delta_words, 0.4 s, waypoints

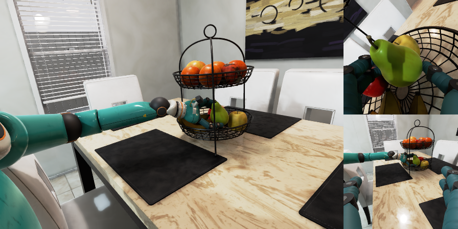R 241 61 142, -36 7 93, 93 0 36, 126, tips 0 -75 146, 12 74 147, -12 74 147. L 158 238 732, 91 29 29, 3 66 -75, 60, tips 0 42 145, 12 -35 146, -12 -33 146. Camera 1120, -2 29 96, 100 8 0

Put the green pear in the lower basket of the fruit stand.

R right 0 L right 2 down 18 away 6 tipnear 6 ccw 4 tipleft 6 close 15t500483498i500512498m500511498
